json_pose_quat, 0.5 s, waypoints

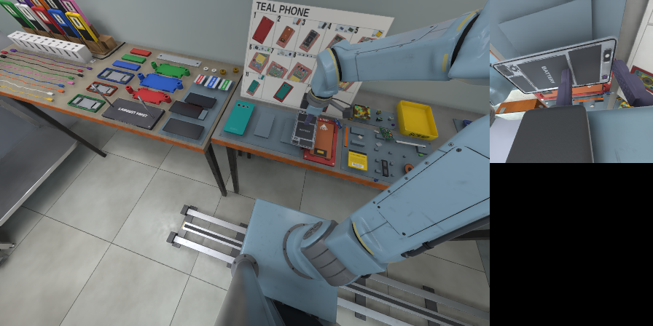R 437 118 876, 0 0 -100, 100 0 0, 55. Base. Camera 0 204 1309, 44 14 -89, 31 -95 0
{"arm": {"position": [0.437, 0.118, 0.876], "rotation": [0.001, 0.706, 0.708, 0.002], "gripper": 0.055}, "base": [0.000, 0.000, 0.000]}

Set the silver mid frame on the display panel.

{"arm": {"position": [0.437, 0.048, 0.865], "gripper": 0.048}}
